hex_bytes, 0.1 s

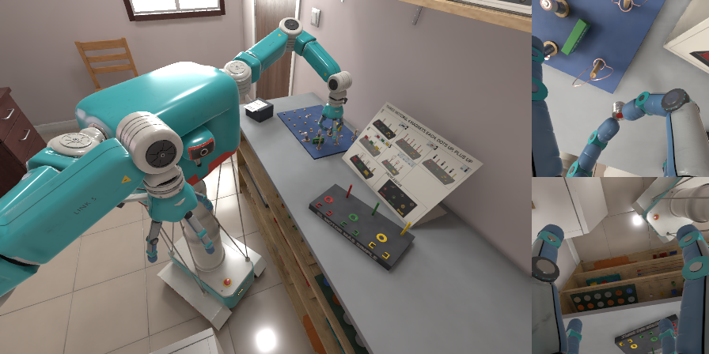R -158 421 280, 0 100 0, 57 0 82, 126, tips 0 -73 123, 72 0 123, 0 72 123, -72 0 123. L 284 600 913, 1 100 1, 100 -1 7, 10, tips 0 12 111, 86 0 116, 0 -11 111, -87 0 116. Base. Camera 745, 1 70 72, 100 -2 0

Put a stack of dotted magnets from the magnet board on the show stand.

8008008008008008000008008008008008008008008008008008008006C97BB83C800800800FFF800800800800800800800800800800800800800800800
